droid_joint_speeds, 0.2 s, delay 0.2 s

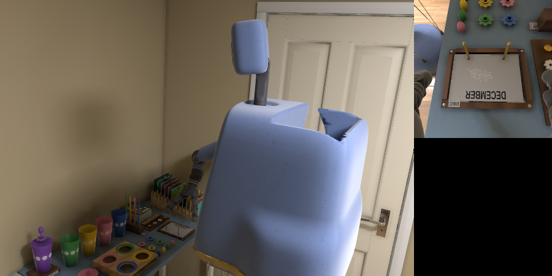R joints 67 65 -99 72 -55 39 101, 679 -551 84, -5 64 -77, 100 -1 -7, 152, tips 0 -85 178, 15 91 175, -15 99 173. Torso joints 918. Base. Camera -346 992 1034, 48 -84 -26, -86 -51 6

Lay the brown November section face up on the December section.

[0.32, 0.23, -0.07, 0.42, -0.05, -0.68, -0.70, 0.00, 0.000, 0.000, 0.000, 0.000, -0.004, 0.005, 0.000, -0.019, 0.015, 0.000, 0.000, 0.000, 0.00]
